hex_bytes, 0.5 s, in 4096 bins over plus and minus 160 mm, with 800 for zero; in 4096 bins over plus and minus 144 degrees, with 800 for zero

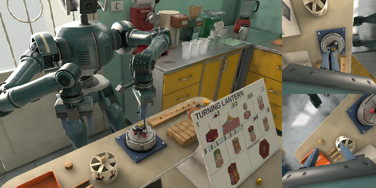R -209 480 565, 1 100 0, 99 -1 11, 68. L 9 473 646, -1 100 0, -27 0 96, 5. Base. Camera 1456, 0 51 86, 100 -1 0

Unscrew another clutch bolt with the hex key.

80080080080080080062C7C47997FC8047FE48AFFE800800800
